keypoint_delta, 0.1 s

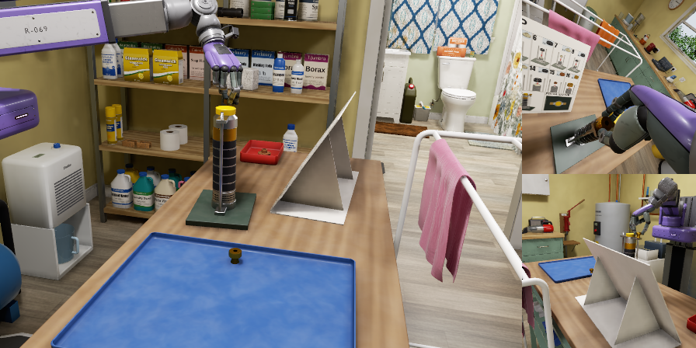R -68 219 1139, 0 100 1, 57 1 -82, 19, tips 15 30 122, 24 64 123, 6 65 123, -8 29 65, -17 31 56. Base. Camera 503, 2 34 94, 100 -5 0

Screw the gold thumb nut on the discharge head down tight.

R501499501518500489480500506t502514495i499493499m500492497r500500498l500500501 B500500500
